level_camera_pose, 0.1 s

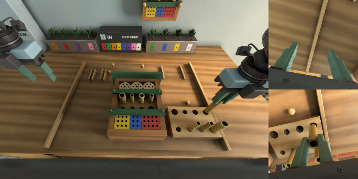R 290 310 191, 0 100 0, 100 0 -1, 19. L -319 272 258, 1 100 1, 100 -1 -1, 61. Base. Head 0 53. Camera 437, 0 80 60, 100 0 0
R573578298500600500600500499019 L420568315501600501600499499061 B500500500 E500500

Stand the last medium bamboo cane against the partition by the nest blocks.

R569566298500600500600500499000
